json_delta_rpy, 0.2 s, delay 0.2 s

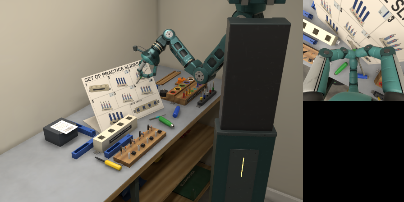R 269 470 242, 1 46 -89, 86 -46 -23, 2, tips 0 -3 139, 11 7 138, -11 6 138. Base. Camera -1316 272 922, 88 8 -46, 8 -100 -2

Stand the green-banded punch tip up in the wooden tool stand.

{"arm": {"position": {"x": 43.8, "y": -30.3, "z": -9.8}, "rotation": {"roll": -5.5, "pitch": -1.7, "yaw": -5.6}, "grip": 0.00}}
